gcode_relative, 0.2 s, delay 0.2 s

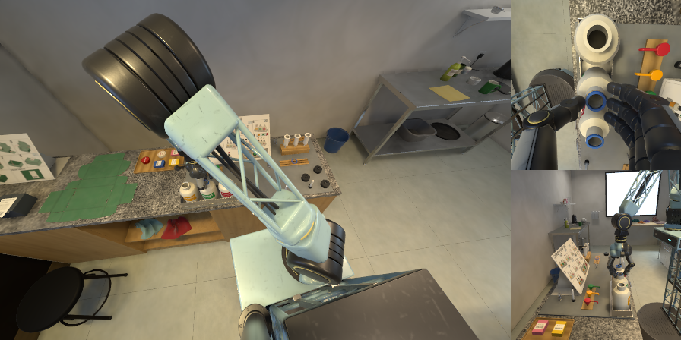R 537 321 174, 0 -1 -100, 99 -16 0, 35, tips 0 -30 176, 30 27 178, 0 29 178, -30 27 178. Base. Camera 10 185 941, 56 -15 -81, -26 -97 0

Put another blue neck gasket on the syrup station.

G91 G1 X0.7 Y-1.5 Z10.6 A0.0 B0.0 C0.0 S46.9
M100 (thumb) 0.0 -5.6 0.1
M100 (index) 0.0 6.4 0.0
M100 (middle) 0.0 5.8 0.1
M100 (ring) 0.0 6.4 0.0
